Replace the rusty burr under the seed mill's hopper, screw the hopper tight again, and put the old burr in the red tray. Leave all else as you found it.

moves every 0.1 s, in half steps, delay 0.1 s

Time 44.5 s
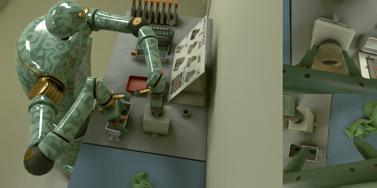C552 R476739404541591498513492401110e412709349 L509778443501600500516500599057e490711512

hold
L497502497500498500493
hold
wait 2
L497500497499468501500
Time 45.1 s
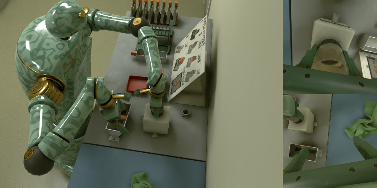C552 R476739404541591498513492401110e412709349 L508778443501600500517500599057e490711512

L497500497499436501500
L497498497499418501500
L496498499500414500500
L496496499499410499500
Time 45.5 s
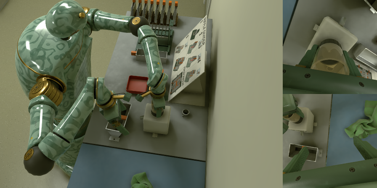C552 R476739404541591498513492401110e412709349 L509778442499600500477500597058e490709511

L497496500499416499500
L500494500499440499500
hold
L500496503499490499504
